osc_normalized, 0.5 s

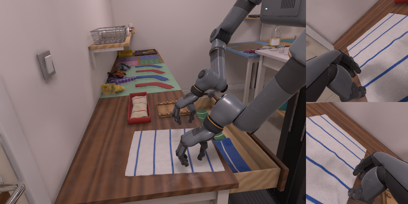R 480 -21 858, -1 0 -100, 100 -7 -1, 33, tips 17 22 124, 26 72 125, 6 72 125, -15 72 121. L 502 232 856, 0 0 -100, -100 8 0, 33, tips 17 -22 123, 26 -72 125, 6 -72 124, -15 -72 121. Base. Camera 632 783 1325, -1 -91 -41, -100 5 -8

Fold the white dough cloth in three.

[0.049, 0.002, -0.187, -0.002, 0.004, -0.015, 0.31, 0.000, 0.000, 0.000, 0.000, 0.000, 0.000, 0.000, 0.000, 0.000, 0.000, 0.000, 0.000, 0.052, 0.000, -0.190, 0.000, 0.000, 0.000, 0.31, 0.000, 0.000, 0.000, 0.000, 0.000, 0.000, 0.000, 0.000, 0.000, 0.000, 0.000, 0.000, 0.000, 0.000, 0.000]
